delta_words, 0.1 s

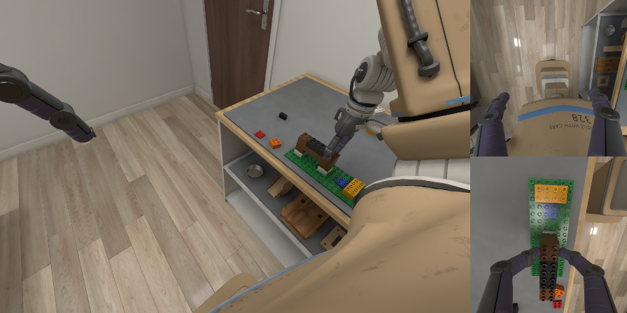R 287 415 386, -1 100 1, -79 -1 -62, 27, tips 0 -21 145, 0 23 146. L -198 112 88, 0 100 0, 79 0 62, 126, tips 0 75 146, 0 -74 147. Base. Head -38 48. Camera 511, 0 74 67, 100 0 0

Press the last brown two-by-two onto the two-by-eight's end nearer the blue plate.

R up 8 away 1 tipaway 0 open 6t500496500i500504500 L right 0 B500500500
